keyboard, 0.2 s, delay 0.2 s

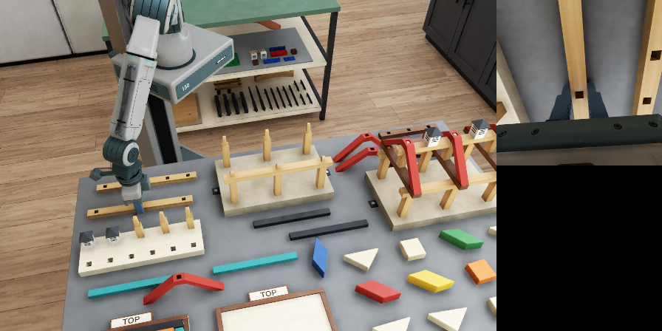R -346 952 753, -1 100 0, -16 0 99, 22. Base. Camera 1816, -3 73 69, 100 4 0

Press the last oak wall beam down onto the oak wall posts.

> d3 r32 w1 x22
